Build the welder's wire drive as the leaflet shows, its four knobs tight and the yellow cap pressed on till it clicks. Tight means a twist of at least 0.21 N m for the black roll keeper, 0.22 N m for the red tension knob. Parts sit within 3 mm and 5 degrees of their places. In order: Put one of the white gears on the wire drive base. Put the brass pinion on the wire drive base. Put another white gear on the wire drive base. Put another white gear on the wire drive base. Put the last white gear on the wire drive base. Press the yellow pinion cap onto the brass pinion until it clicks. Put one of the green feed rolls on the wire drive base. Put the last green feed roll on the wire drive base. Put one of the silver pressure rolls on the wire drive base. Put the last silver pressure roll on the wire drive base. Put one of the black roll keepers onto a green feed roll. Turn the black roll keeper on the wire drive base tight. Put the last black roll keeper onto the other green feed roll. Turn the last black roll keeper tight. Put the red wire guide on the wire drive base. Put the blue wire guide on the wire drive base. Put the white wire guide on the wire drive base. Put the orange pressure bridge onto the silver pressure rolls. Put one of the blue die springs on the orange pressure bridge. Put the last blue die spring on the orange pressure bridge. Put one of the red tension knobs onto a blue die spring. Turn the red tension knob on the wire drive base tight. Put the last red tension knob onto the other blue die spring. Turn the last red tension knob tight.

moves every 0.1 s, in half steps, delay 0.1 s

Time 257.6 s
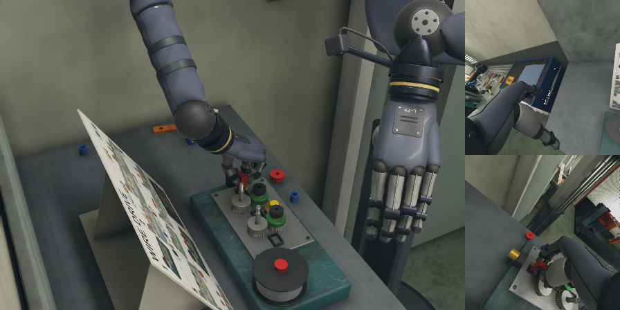C538 R507694472501600502588498548009t516535624i524560625m506559625r490542556l478542551e461594508 L550628385500600500526500597096t515512623i521394624m504394625r487393622l472396602e635575389

R502512499
R500510500
R501508502
R501506502
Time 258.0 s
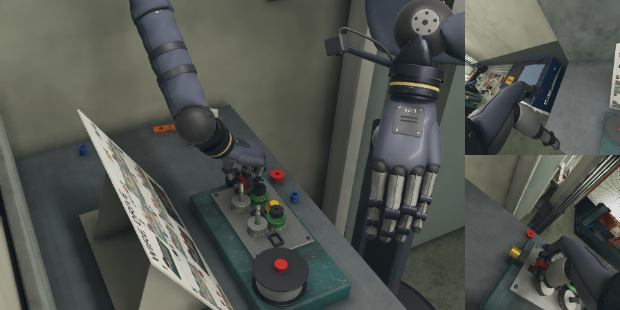C538 R507696472501600502588498548009t516535624i524560625m506559625r490542556l478542551e461595506 L550628385500600500526500597096t515512623i521394624m504394625r487393622l472396602e635575389

hold
hold
Rt500512496i498492497r500501499
Rt500509497i499494498m500495498
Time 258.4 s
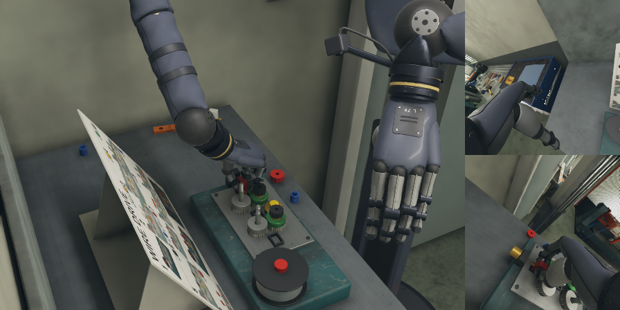C538 R507697472501600502588498548009t516535624i524560625m506559625r490542556l478542551e461595506 L550628385500600500526500597096t515512623i521394624m504394625r487393622l472396602e635575389

Rt500503499i500498499m500498499r500501500
Rt500499500i501501500m500501500r500499501
Rt500498500i500503500m500502500
Rt500497500i500504500m500504500
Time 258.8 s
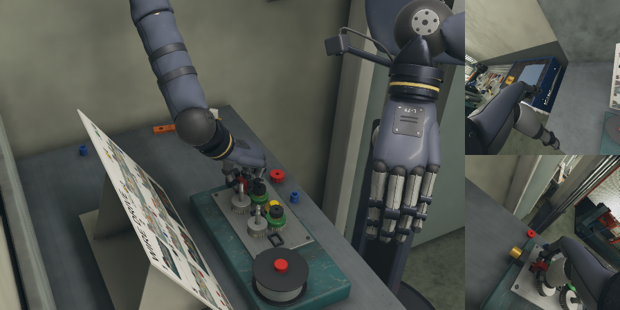C538 R507697472501600502588498548011t515533624i524560625m506560625r490543556l478542551e461595506 L550628385500600500526500597096t515512623i521394624m504394625r487393622l472396602e635575389

hold
Rm500503500r500500502l500499501
Rt500499500m500502500l500498504
Rt500498500i500501500r500499506l501497504
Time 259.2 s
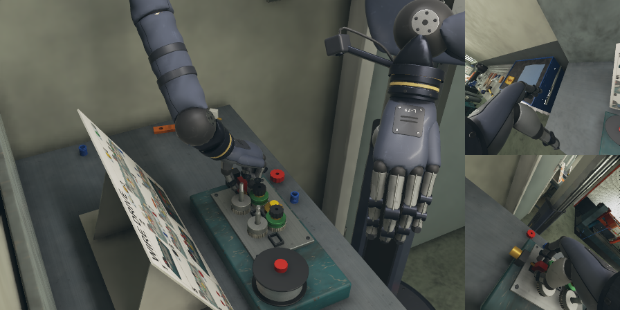C538 R507697472501600502588498548018t515531624i524564625m506563625r490542557l478542551e461595506 L550628385500600500526500597096t515512623i521394624m504394625r487393622l472396602e635575389

Rr500499504l501499505
R500500500
Rr500500502l500500503
hold
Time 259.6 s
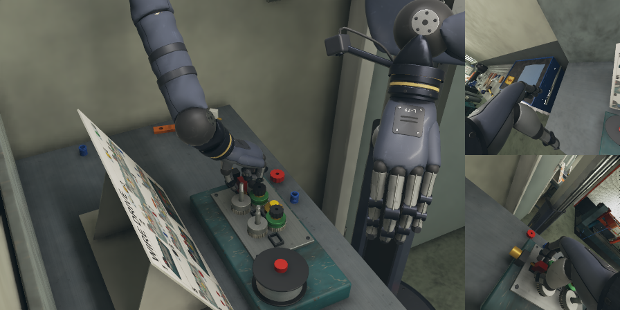C538 R507697472501600502588498548020t515529624i524565625m506565625r490541562l479539556e461595506 L550628385500600500526500597096t515512623i521394624m504394625r487393622l472396602e635575389

R500496500t500496500i500504500m500504500r500500502l500500502
R500482500r500500502
R501464502r500500502l501500501
R497452510501500502500
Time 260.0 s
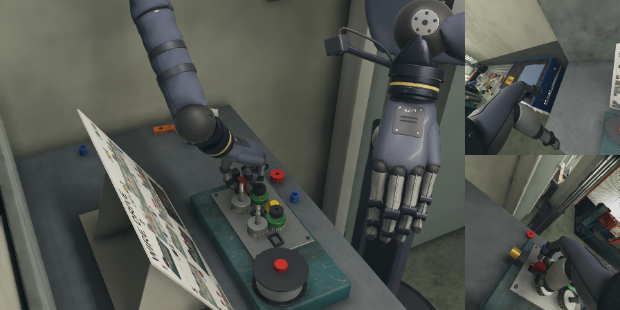C538 R507695472501600502588498548027t515526624i524568625m506568625r490540565l478540559e461595507 L550628385500600500526500597096t515512623i521394624m504394625r487393622l472396602e635575389

R490450519
R479458540503502503500
R468470562505502502500
R461484580508502503500
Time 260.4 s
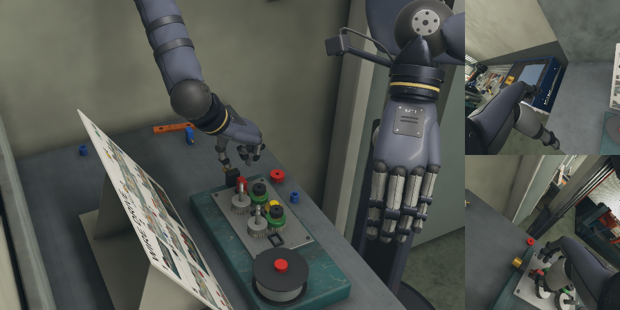C538 R503685478499600503588499547028t515525624i524569625m506569625r490540566l479539559e461587514 L550628385500600500526500597096t515512623i521394624m504394625r487393622l472396602e635575389

R454494591508502503500
R451504594508502503500
R451508594509504505500e514464542
R453512594509504505500e514472529
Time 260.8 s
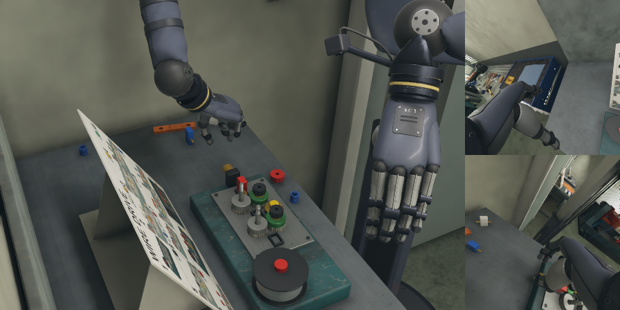C538 R493684498497600509589499546028t515525624i524569625m506569625r490540566l479539559e463576524 L550628385500600500526500597096t515512623i521394624m504394625r487393622l472396602e635575389

R454518591509502505500e510478520 L500500500
R453522594509502505500
R453524589506502504500
R458532583508502503500
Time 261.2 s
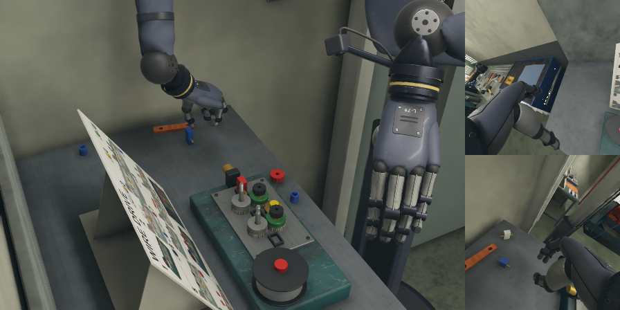C538 R483688517493599514590500543028t515525624i524569625m506569625r490540566l479539559e466571529 L550628385500600500526500597096t515512623i521394624m504394625r487393622l472396602e635575389

R462538573508502503500
R471542557506502504500
R480542538
R491536521
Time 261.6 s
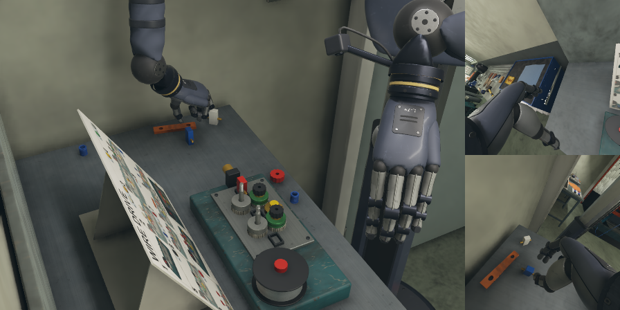C538 R476697532491598519591500542028t515525624i524569625m506569625r490540566l479539559e465574527 L550628385500600500526500597096t515512623i521394624m504394625r487393622l472396602e635575389

R497526508
R500514500
hold
hold
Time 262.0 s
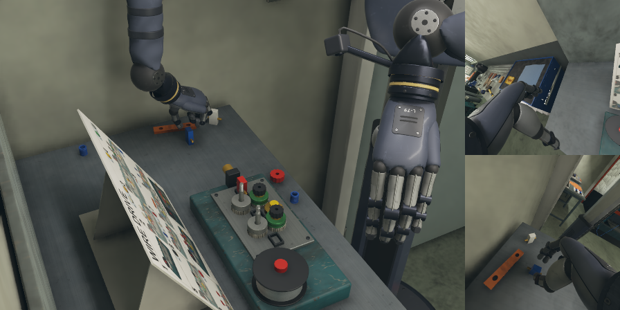C538 R475702533491598519591500542028t515525624i524569625m506569625r490540566l479539559e463578524 L550628385500600500526500597096t515512623i521394624m504394625r487393622l472396602e635575389

hold
R501512502i500501500
R501524502t501505499i500498500m500497499r500500499l500500499
R502530499502498499500t500500501i500501500m500499500r500500501l500499500
R502530499t501504500i500498500m500498500r500500499l500500499
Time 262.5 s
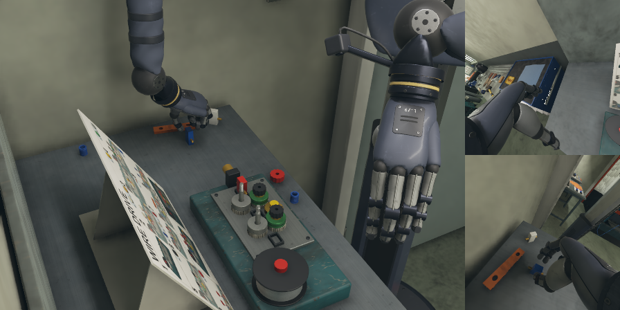C538 R475705534491598519591500542025t515527623i524568625m506567625r490540565l479539559e463581523 L550628385500600500526500597096t515512623i521394624m504394625r487393622l472396602e635575389

R500524500t500500501m500498501r500500501l500500501
R500516500t500503500i500496500m500496500
R500508500i500496500
Rt500501500i500500501m500499500
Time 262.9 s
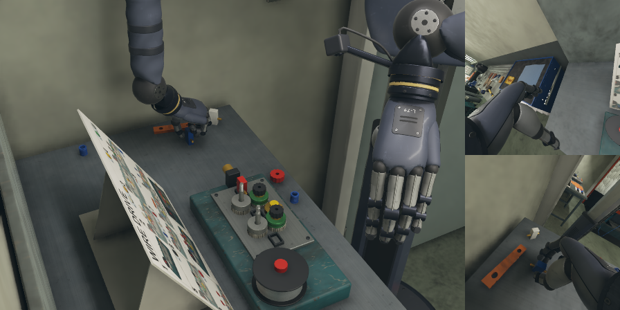C538 R475709534491598519590500543021t515529624i524566625m506564625r490540566l479539560e462586519 L550628385500600500526500597096t515512623i521394624m504394625r487393622l472396602e635575389

Rt500507499i499499500m500497499r500500499l500500499
Rt500501500i500499500m500499500r499500500
Rt500505499i500496499m500497499r500500499
Rt500502501i500495500m500496501r500500501l500500501
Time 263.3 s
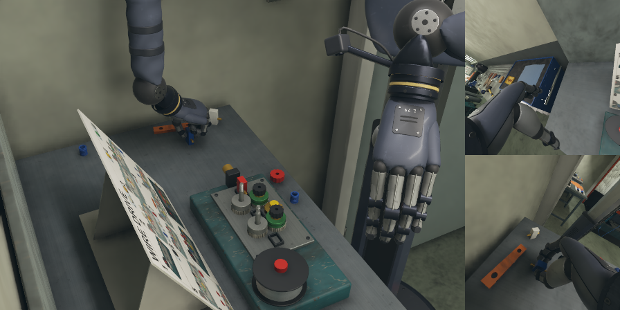C538 R475710534491598519590500543015t515533624i523564625m506562625r490540566l479539559e462586519 L550628385500600500526500597096t515512623i521394624m504394625r487393622l472396602e635575389

Ri500496500
Rt500497500i500496500m500501500
Rt500502499i500499500m500499499
Rt500508497i500498499m500496498r500500498l500500499
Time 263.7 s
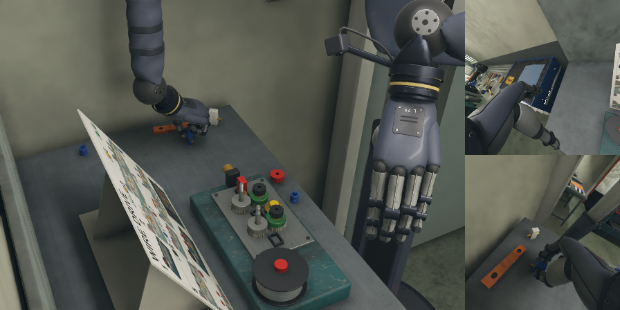C538 R475709534491598519590500543012t515533625i524560625m506560626r490540566l478539560e462586519 L550628385500600500526500597096t515512623i521394624m504394625r487393622l472396602e635575389

Rt501515496i499497499m500493498r500500497l501500497
Rt501515495i499495498m500493497
Rt501514496i499494498r500500497l501501497
Rt501513496m499493497r500500497l501500497
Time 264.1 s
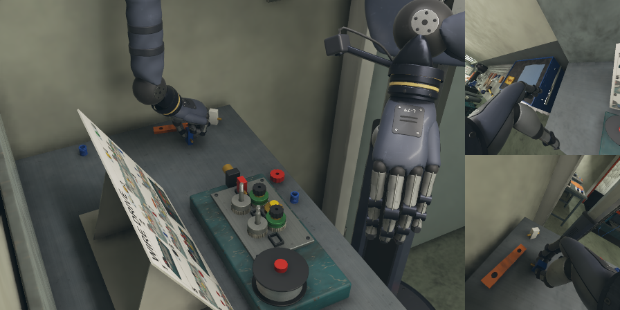C538 R475710534491598519590500543009t515535624i524560625m506559625r490540564l479539557e462586519 L550628385500600500526500597096t515512623i521394624m504394625r487393622l472396602e635575389

Rr500500497
Rr500500497l500500498
R501496502
R501480502r500501497l500500498
